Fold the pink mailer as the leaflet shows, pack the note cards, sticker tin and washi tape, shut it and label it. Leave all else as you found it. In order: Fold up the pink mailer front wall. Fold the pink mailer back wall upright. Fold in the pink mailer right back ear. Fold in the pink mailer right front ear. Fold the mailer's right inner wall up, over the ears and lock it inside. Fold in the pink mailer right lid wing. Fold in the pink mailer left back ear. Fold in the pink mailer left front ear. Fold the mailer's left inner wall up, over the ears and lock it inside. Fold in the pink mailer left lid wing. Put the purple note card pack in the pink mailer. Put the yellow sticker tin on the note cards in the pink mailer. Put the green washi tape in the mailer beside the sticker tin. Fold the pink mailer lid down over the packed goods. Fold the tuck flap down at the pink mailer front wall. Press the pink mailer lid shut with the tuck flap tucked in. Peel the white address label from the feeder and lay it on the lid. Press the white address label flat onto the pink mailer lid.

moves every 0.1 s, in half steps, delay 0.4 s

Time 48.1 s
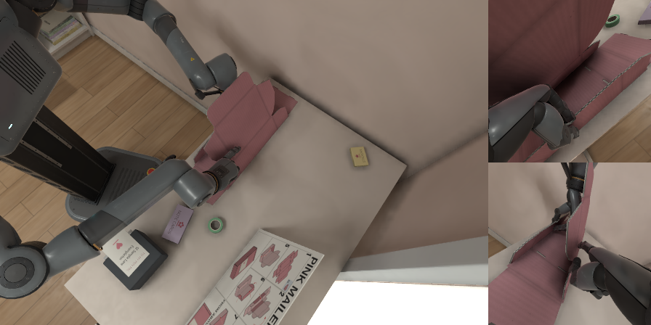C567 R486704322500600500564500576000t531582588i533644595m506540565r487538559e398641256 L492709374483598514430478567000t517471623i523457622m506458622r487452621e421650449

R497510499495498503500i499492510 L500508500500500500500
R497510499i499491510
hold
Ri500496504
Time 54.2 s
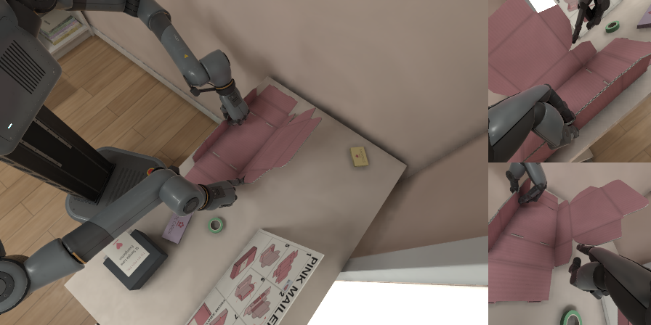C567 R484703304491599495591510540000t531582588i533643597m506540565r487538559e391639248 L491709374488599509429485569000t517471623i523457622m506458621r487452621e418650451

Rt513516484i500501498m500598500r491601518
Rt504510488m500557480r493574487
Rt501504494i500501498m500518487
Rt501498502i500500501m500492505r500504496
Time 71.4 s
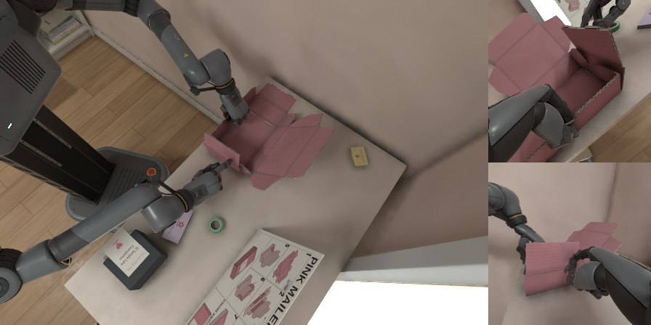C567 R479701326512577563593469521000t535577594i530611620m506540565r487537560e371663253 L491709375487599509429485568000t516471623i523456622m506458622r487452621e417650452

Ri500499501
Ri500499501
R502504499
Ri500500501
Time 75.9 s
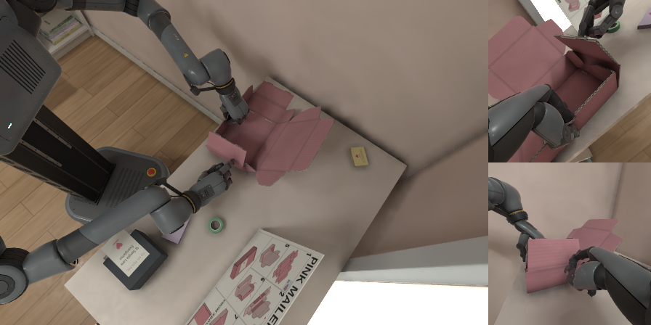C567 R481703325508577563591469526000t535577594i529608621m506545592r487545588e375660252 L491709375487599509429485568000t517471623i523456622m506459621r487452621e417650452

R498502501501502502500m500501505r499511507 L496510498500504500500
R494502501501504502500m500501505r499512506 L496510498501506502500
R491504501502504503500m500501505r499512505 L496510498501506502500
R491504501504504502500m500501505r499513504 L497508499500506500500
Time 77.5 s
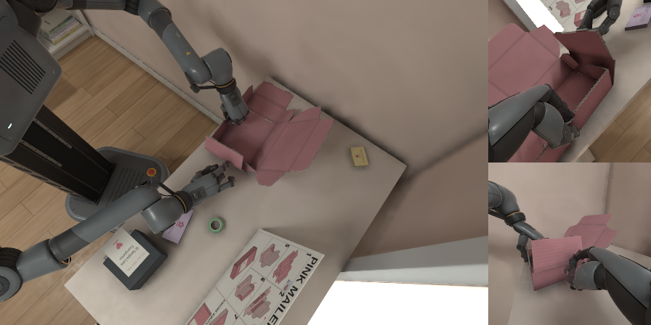C567 R476704325509574567595473517000t535577594i529609621m506552619r482607610e368664252 L491709375489599510436485575000t518471623i523455623m506459621r487452621e418649452

R503508498505496504500m500501501r500505500
R503508498503498505500r500505500e514490496
R503510498503498505500r500505500 L498510501500500500500
R503512498503498505500r500505499 L498512501
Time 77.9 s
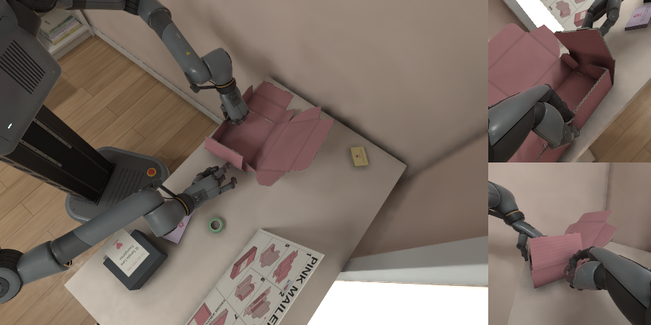C567 R476706325505572569595476518000t535577594i529609621m506557624r481614610e370662251 L491709375489599510436485575000t518471623i523455623m506459621r487452621e418649452

R503508498502498503500r500505499 L498512501501500502500
R503508498502496503500r499505499 L498512501501500502500i499516492m500501500
R503508498505496504500r500505499
R503508498505498504500r500505498
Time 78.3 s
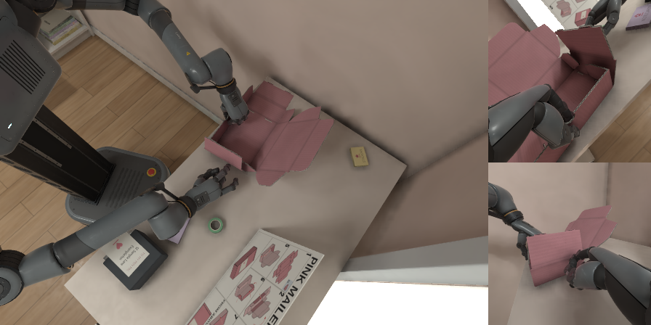C567 R476708324502570571596478519000t535577594i529609621m506558624r480621610e372661251 L491709375489599510435485574000t518471623i523456623m506459621r487452621e418649452

Rr499505497 L498514501501500502500
Rr499505497
Rr500504498 Lt501472489
Rr500504498
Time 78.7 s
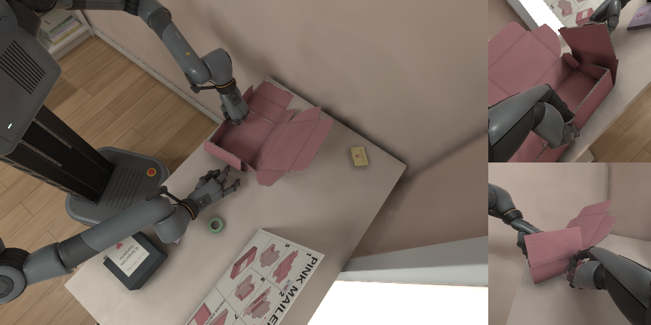C567 R476709324498568573596480521000t535577594i529609621m506558624r480628608e373661253 L491709375488599510434485574000t518471623i523456623m506459622r487452621e418649452

Rr500504498 L498512501
Rr500504498 L498506501500504500500
Rr500504497 L498498501
Rr500504497 L500496500500506500500
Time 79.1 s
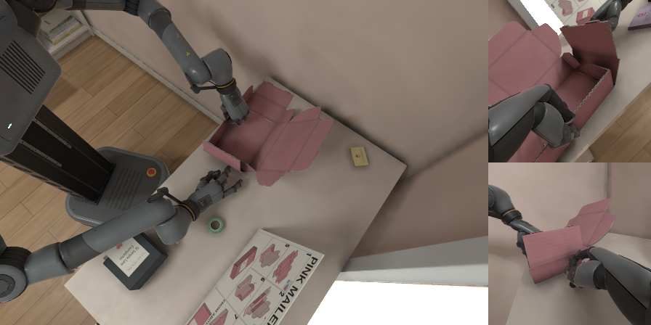C567 R476710324498568573596481521000t535577594i529609621m506558624r479636604e373661253 L491709375488599510434485573000t517471623i523456623m506459622r487452621e418649452

L500496500500508500500
L499498498500508500500
hold
L499500498501504502500
L500502500
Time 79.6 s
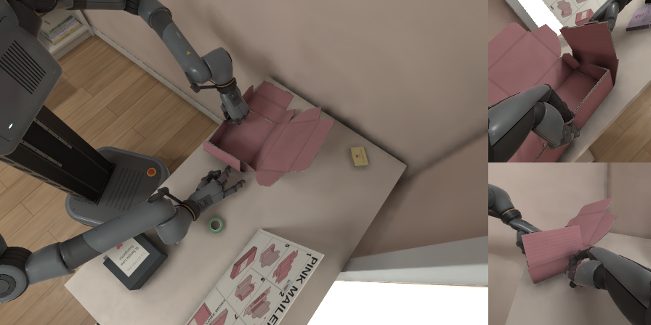C567 R477710324498568573596481521000t535577594i529608621m506558624r478641600e373661253 L491708375488599510436485575000t517471623i523456623m506459622r487452621e418649452

L498508501
L498514501502498499500
L500512500502492499500
L498510501500488500500
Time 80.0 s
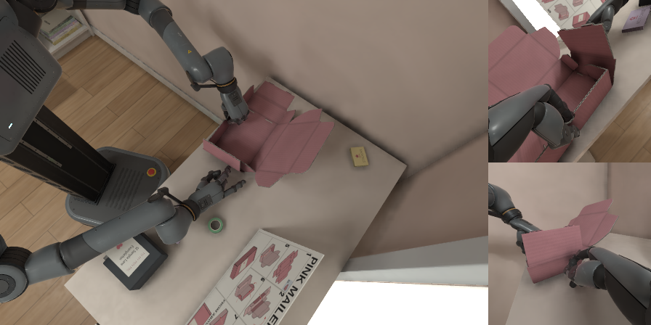C567 R476710324498568573596481521000t535577594i529608621m506558624r478642600e373661253 L491708375488599510438485577000t517471623i523455623m506459622r487452621e419648452

L498510501501492502500
L498510501501498502500
hold
hold
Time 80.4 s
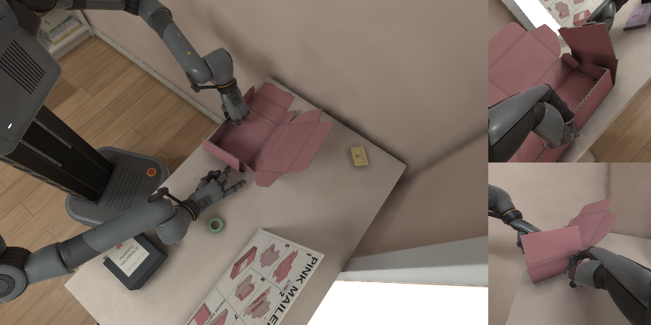C567 R476710324498568573596481521000t535577594i529608621m506558624r478642600e373661253 L491709375489599510435485574000t517471623i523456623m506459622r487452621e418649452

R513502495493492500500 L500510500501496502500
R524504490487484498500 L500510500501490502500
R530504487487480498500 L501510502500490500500
R530506487487480498500 L499510503500490500500
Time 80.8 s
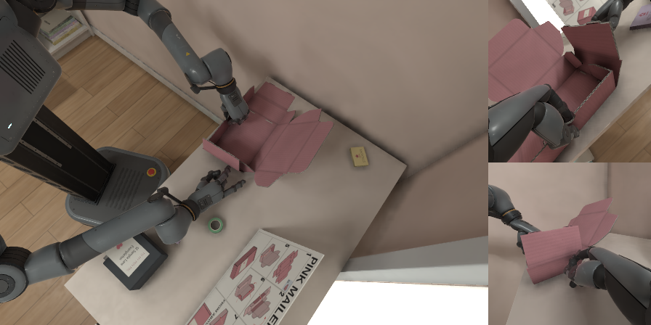C567 R476710324498568573596481521000t535577594i529608621m506558624r478642600e373661253 L491709375488599510433485573000t517471623i523456623m506459622r487452621e418650452

R529504490486480496500 L498510501501492502500
R525504492486480496500 L498510501501496502500
R526502494488480495500
R525502495490480494500
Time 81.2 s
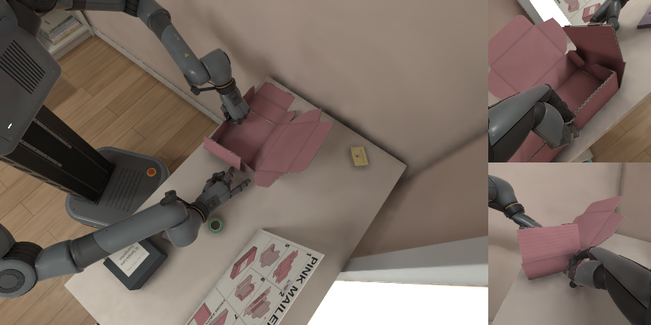C567 R481711321489574566592482535000t535577594i529608621m506558624r478642600e382659256 L491709375488599509428485568000t517471623i523456623m506458622r487452621e417650452

R521500497490478494500
R519500496491478493500
R518500494492478495500
R514500496492480495500
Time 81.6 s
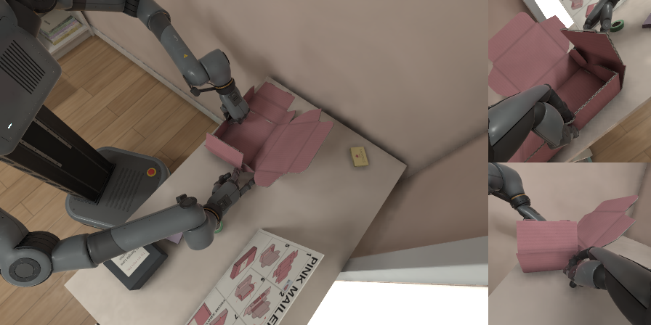C567 R486711319482580557584482551000t535577594i529607622m506558624r478642600e391656262 L491709375487599509427485566000t516471623i523456622m506458622r487452621e417651451

R502496503495486496500 Lt502472489m500503498
R489492509500494500500
R482490513503498501500
R480492514
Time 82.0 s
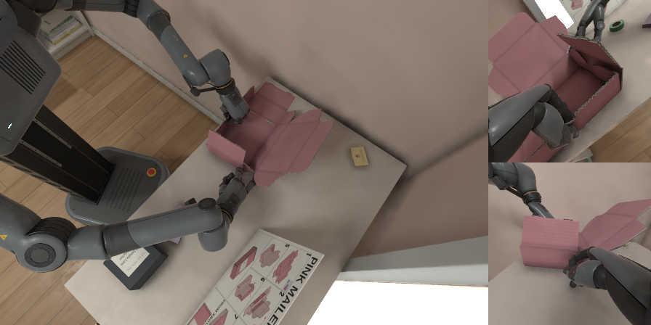C567 R489711318477584549574482565000t535577594i529606622m506558624r478642600e400652269 L491709375487599509427485566000t516471623i523456622m506458622r487452621e417651451

R480494514504500500500r500500499
R480496514505498501500
R479498515505498501500
R480496514505498501500r500499501e487502487
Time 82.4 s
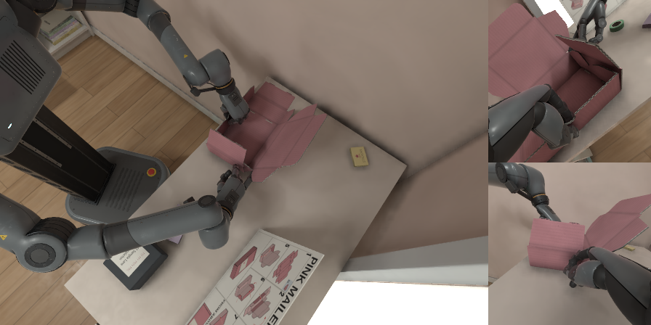C567 R486709320476584549572481567000t535577594i529607622m506558624r478642599e397653266 L491709375487599509427485566000t516471623i523456622m506458622r487452621e417651451

R489498509r500499502
Rr500497505
Rr501495506
hold
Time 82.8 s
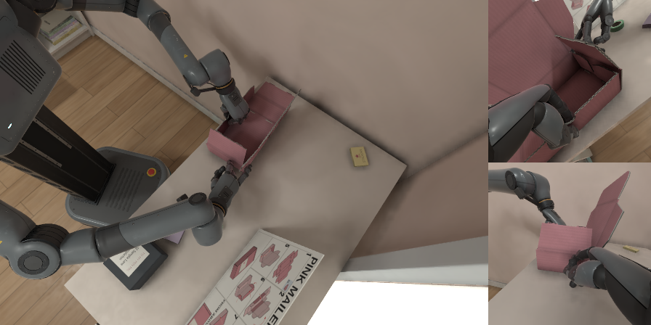C567 R481708323476582552572479567000t535577594i529607622m506558624r478643598e393655263 L491709375487599509427485566000t516471623i523456622m506458622r487452621e417651451

Rr500497503
Rr500499500
R500494500502500511500r500502497
R500482500503500521500r500503495
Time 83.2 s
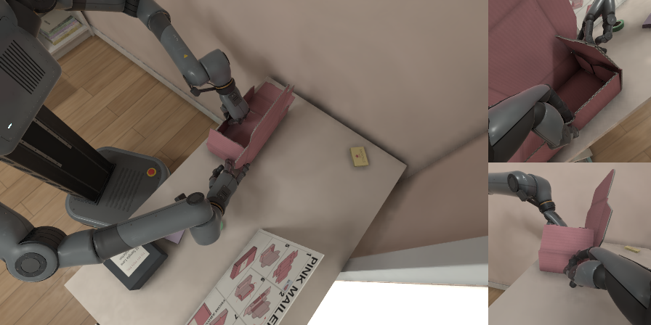C567 R481708323476582552572479567000t535577594i529607622m506558624r478641601e393654263 L491709375487599509427485566000t516471623i523456622m506458622r487452621e417651451

R500476500504502523500 L498512501
R498476501505506520500r500501499 Lt503472489i499514492m500503498
R497478506504510514500r500499502
R498480513502514508500r501495507
R497486518502518503500
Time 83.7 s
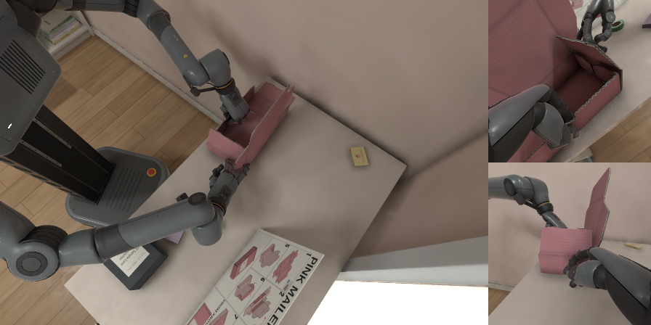C567 R481705323468578554574485566000t535577594i529607622m506558624r478643597e396652263 L491709375487599509427485566000t516471623i523456622m506458622r487452621e417651451

R498490520500520500500r501495507
R498494520499522498500
R497496523499522498500r500498502
R498500524500520496500r499505494
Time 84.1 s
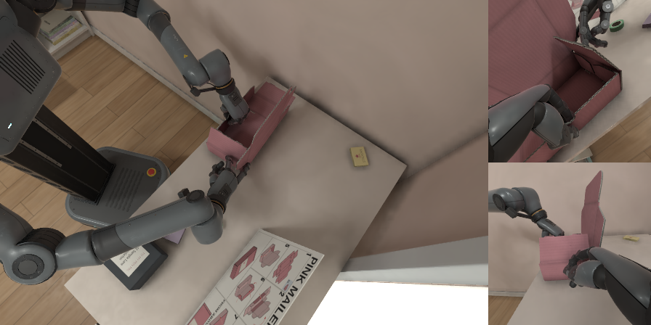C567 R480700325466573559581491558000t535577594i529607622m506558624r478642599e392652260 L491709375487599509426485566000t516471623i523456622m506458622r487452621e417651451

R500504528501518495500r499505494
R504508526503512494500r499505494
R505514520504508491500r499505494e497508502
R507518519504506491500r499505494e497510506 Le501498502
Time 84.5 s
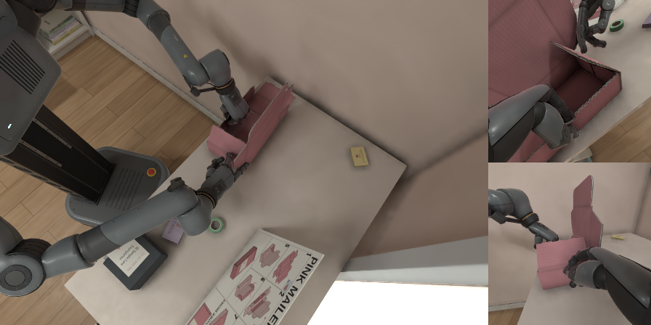C567 R479699329478574563590490543000t535577594i529603623m506558624r479639604e387654255 L491709375487599509427485566000t516471623i523456622m506458622r487452621e417651451

R507520517503504494500r499505493 L498510501
R508522514497504495500r499504493
R509522511492506495500r499504493
R507524508489506497500 Lt504472489
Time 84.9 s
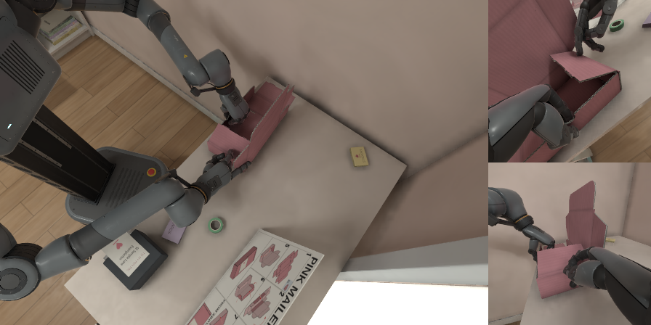C567 R480700333489573567593483533000t535577594i529606622m506558624r478644597e384656254 L492709375487599509427485566000t516470623i523456622m506458622r487452621e417650452

R507522508486504496500r499504493 L498512501
R506516506490502499500r499504493
hold
R503508501497500502500
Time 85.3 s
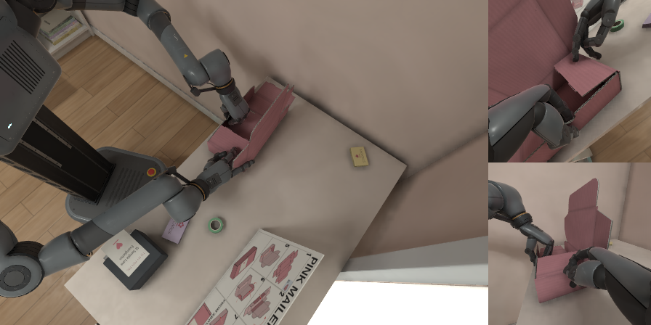C567 R482703336496575566593479529000t535577594i529609621m506558624r478648592e384657256 L491709375487599509426485566000t516470623i523456622m506457622r487452621e417650452

Rr500502497
Rr500501499
Rr500499502
R500506504497506506500r501495507
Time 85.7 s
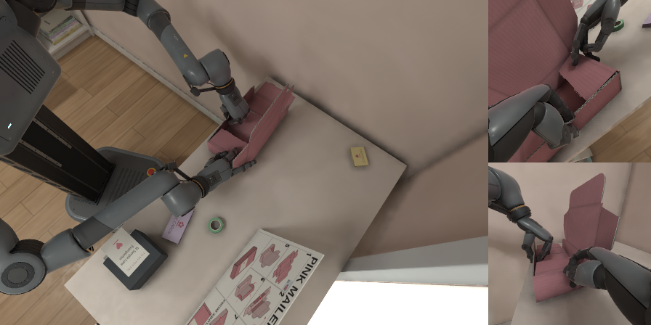C567 R483705336499578563593478528000t535577594i530610621m506558624r477650589e384658257 L491709375487599509426485566000t517470623i523456622m506457622r487452621e417650452

R500506507494516510500r501492511
R501506509494520513500r501492510
R502504511495520512500r500497503
R501506509495522512500r500501498
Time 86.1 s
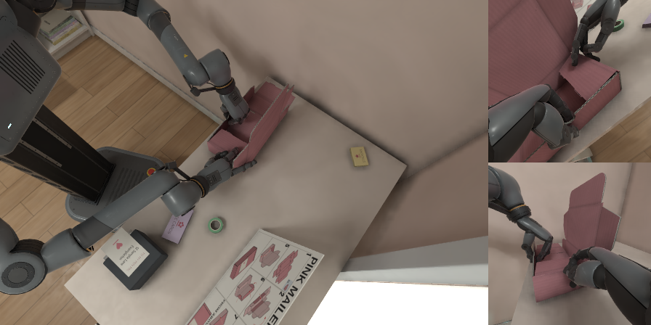C567 R483705336499578563594479528000t535577594i530610621m506558624r477650589e383659257 L491709375487599509426485566000t517470623i523456622m506457622r487452621e417650452

R501506509495522512500m500501501r500502496
R502506508494522510500m500502501r500501498
R504506507496522509500m500503502r500499501
R502506508496522509500m500505502r500498503
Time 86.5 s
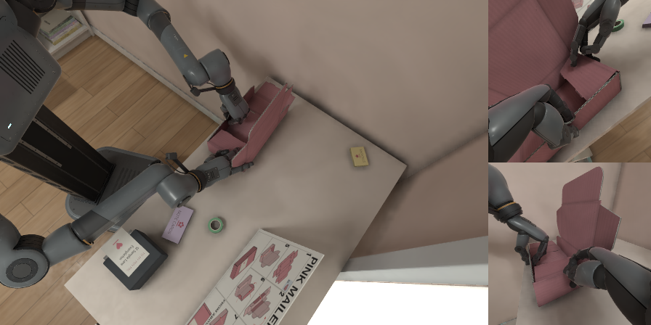C567 R483704338502579561598487514000t535577594i530610621m506557624r478643599e380665262 L491709375487599509426485566000t517470623i523456622m506458622r487452621e417650452

R502506508497522511500m500506502
R504506507497522511500m500507502e498516529
R505506509496522509500e502512527
R504506507497514506500m500507502e502508520
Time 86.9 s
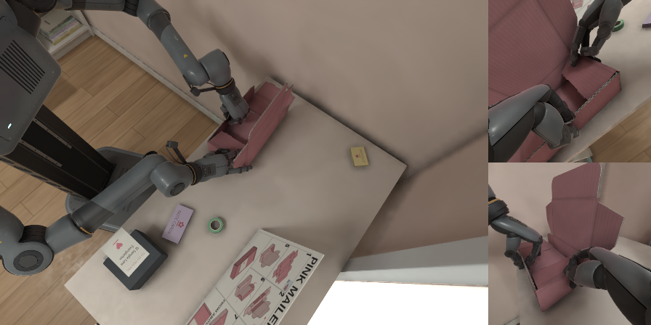C567 R483704340507581558600493497000t535577594i530610621m506556624r478644597e376671268 L491709375487599509426485566000t517470623i523456622m506458622r487452621e417650452

hold
hold
R503506501
R502506499
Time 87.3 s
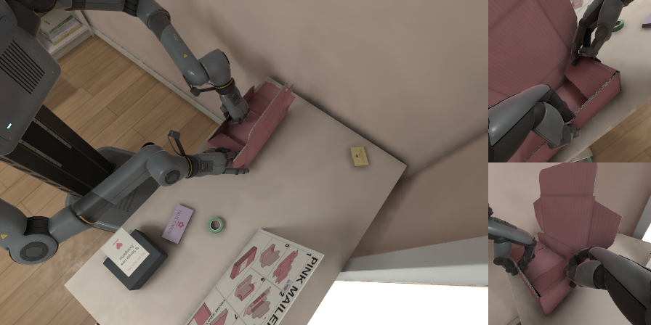C567 R483704341511583555598499482000t535577594i530610621m506557625r478642599e376674273 L491709375488599509426485566000t517470623i523456622m506457622r487452621e417650452

R503506498m500505501
Rm500504501
Rm500503501
Rm500502501
R503506498499502503500t500501499i500499500m500482482r503475517
Rm500478443r507422515
Rm500488439r509400476
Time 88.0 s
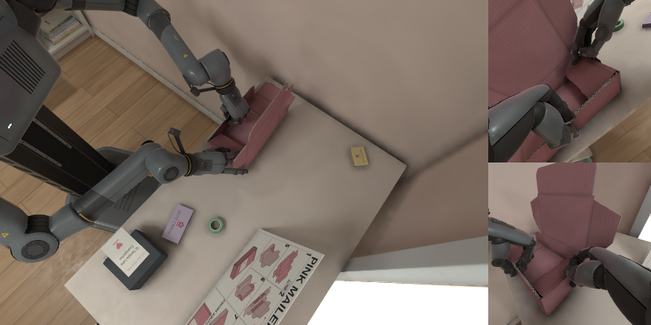C567 R482704341511583555598499481000t535577594i530611620m506558624r478642599e375674273 L491709375487599509426485566000t517470623i523456622m506457622r487452621e417650452

Ri500499501m500501466r506424436 Lt505473490m500504498
Rt500499501i500503499m500503493r503453431 L499508487t506470489i499510495
Rt500501500i501505499m500502499r502458431
Rt500498501i501507498r502459432
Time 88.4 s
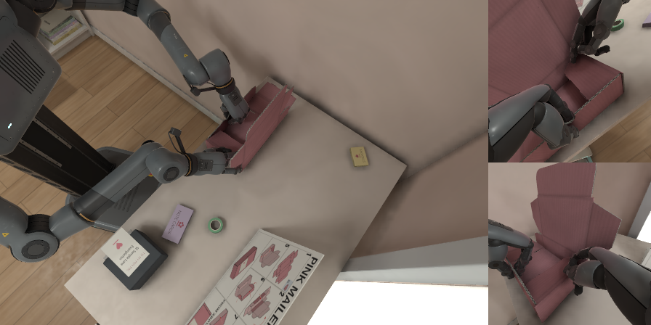C567 R484703339513583554598498479000t535578594i529606622m506536572r484589617e375674273 L491709377487599510426484566000t513472623i523459621m506457622r487452621e417650452

Rt500498501i501510497m500502499
Rt500499500i501512496m500501500
Ri502516494m500501500r503456446
Rr503462474
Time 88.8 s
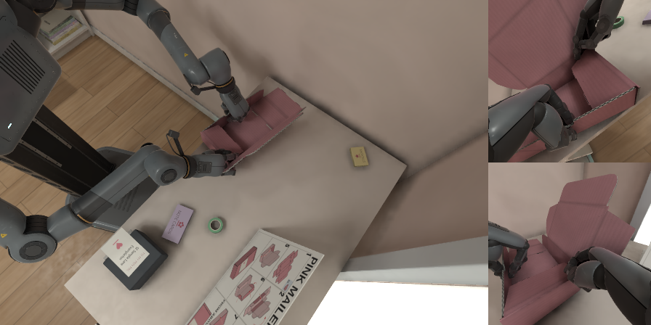C567 R483703339516582555598494480000t535578594i528599624m506541563r484581612e374675273 L491709377487599510426484566000t511473622i523461620m506458622r487452621e417650452

Ri502517494r501491497
Ri501507498r498521509 Li499510494
R503506501i500501500r499510508 Lt508471490m500505497
Ri500497501r499513504
Ri500499500r499514503 Lt507472490i499512493
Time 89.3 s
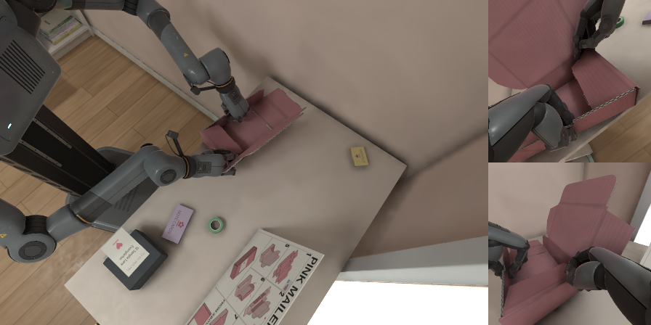C567 R482704341515582556598496480000t535577594i530611620m506542563r487548592e374675273 L491709376487599509427485566000t512472622i523459621m506457622r487452621e417650452

Rr499514504
Rr499514502
Rr499515501
Rr499515501
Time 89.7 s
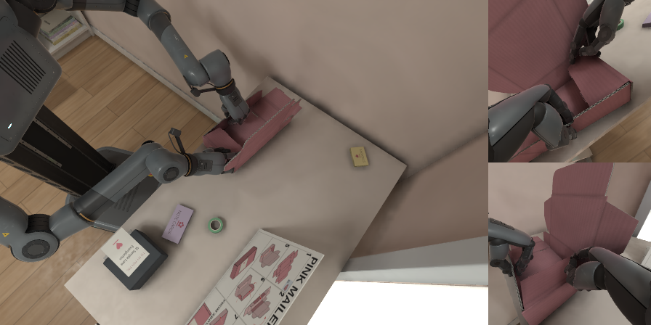C567 R483704341512583555598499480000t535577594i530615618m506542563r485570609e375674273 L492709375487599509427485566000t512471622i523458622m506456623r487452621e417650452

Rr499515500
Rr499515499
Rr499514499
hold
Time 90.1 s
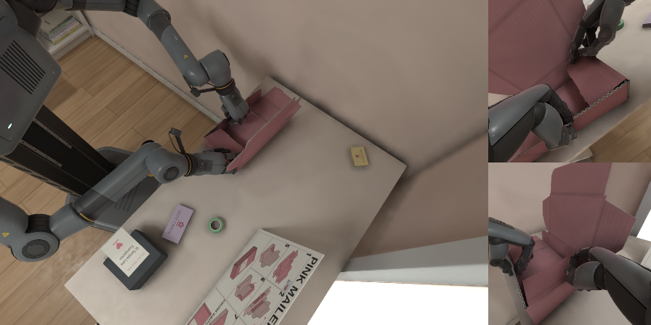C567 R482704341511583555598500480000t535577594i530617617m506542563r484586612e375674273 L492709375487599509427485566000t512471622i523458622m506457623r487452621e417650452

Rr500505501
R503502501500500500500r500499503 Lt506473490i499514492
R500502504497506499500r501494505
R496502509495514499500r501494505
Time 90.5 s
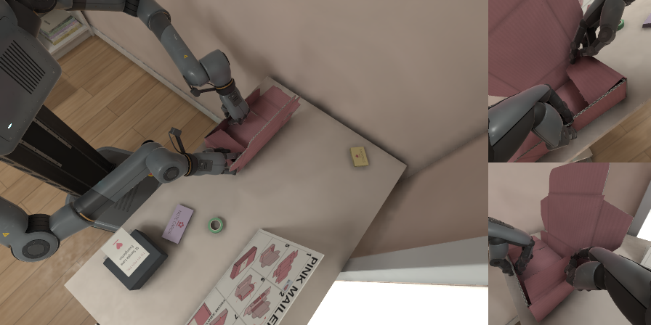C567 R482704341511583555598500480000t535577594i530617617m506542563r483598612e375674273 L492709375487599509426485566000t512471622i523458622m506457623r487452621e417650452

R495502512495518499500r501494504
R494500510494520497500r500501502
R494502510492520498500r499511500
R494502510493518500500r499511498
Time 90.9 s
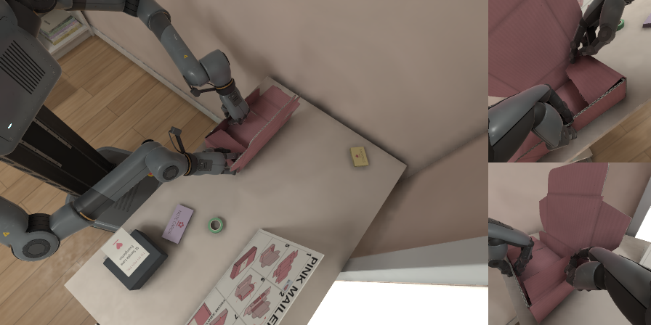C567 R482704341514584553597499476000t535577594i530617618m506542563r483595616e374676276 L492709375487599509426485566000t512471622i523458622m506457622r487452621e417650452

hold
R500502500r500503498
Rr500501499 Lt505473490i499515492
hold
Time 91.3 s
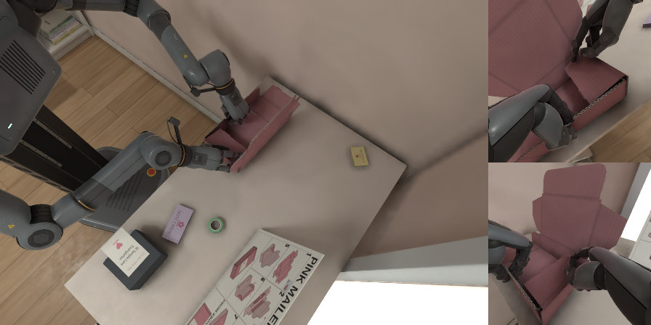C567 R482704343523586546592495462000t535577594i530617617m506542563r483599618e372679283 L492709375487599508426485566000t512471622i523458622m506457622r487452621e417650452

Rr500497504
Rr499507499
Rr498516494
Rr498516494
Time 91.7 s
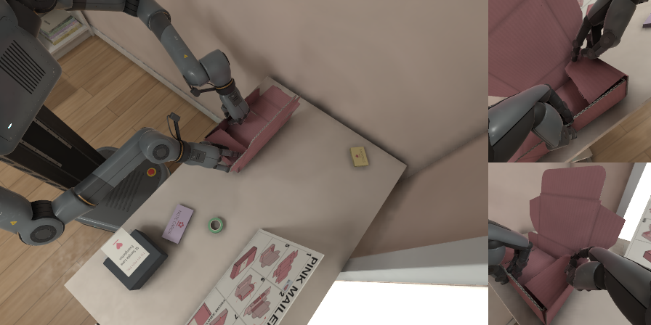C567 R481704343524586544592495460000t535577594i530617617m506542563r482604616e372679283 L492709375487599508426485566000t512471622i523458622m506457622r487452621e417650452

Rr498516493
Rr498515491
Rr498515490
Rr499509495
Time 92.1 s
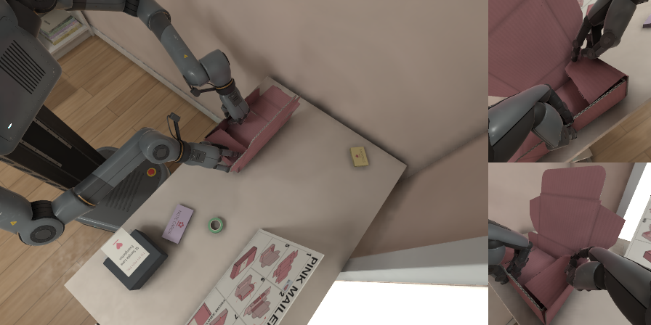C567 R481704343524586544592495460000t535577594i530617617m506542563r481614614e372679283 L492709375487599508426485566000t512471622i523458622m506457622r487452621e417650452

Rr500502500 Lt504473490
Rr500500502
Rr500501501
Rr500503499
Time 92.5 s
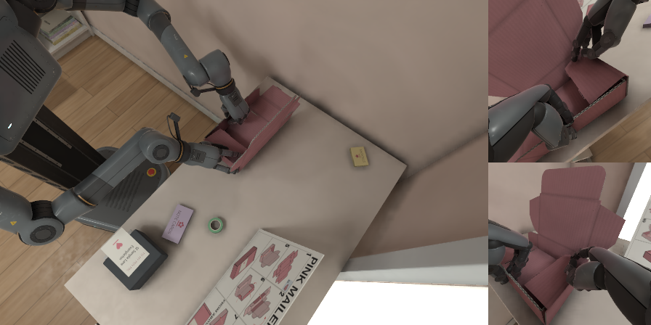C567 R481704343524586544592495460000t535577594i530617617m506542563r479633604e372679283 L492709375487599508426485566000t512471622i523458622m506457622r487452621e417650452

Rr500504498
R502502499500498500500r500504497
R501504495502490496500r500504497
R501506490506480494500r500504497
R500506488506474494500
R502504487506474494500
